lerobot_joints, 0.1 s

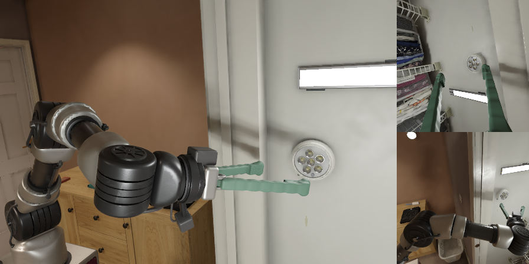R joints 104 39 -16 66 92 77 -100, 1 -731 1428, 75 -63 -21, 64 76 0, 95. Torso joints 313. Camera -470 -801 1609, 89 41 -20, 40 -91 -7
{"j1.pos": 104.1, "j2.pos": 38.7, "j3.pos": -16.4, "j4.pos": 65.9, "j5.pos": 91.8, "j6.pos": 77.3, "j7.pos": -100.5, "grip.pos": 99, "t1.pos": 312.6}

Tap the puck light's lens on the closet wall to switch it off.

{"j1.pos": 104.1, "j2.pos": 38.7, "j3.pos": -16.4, "j4.pos": 66.0, "j5.pos": 91.8, "j6.pos": 77.4, "j7.pos": -100.5, "grip.pos": 99, "t1.pos": 312.6}
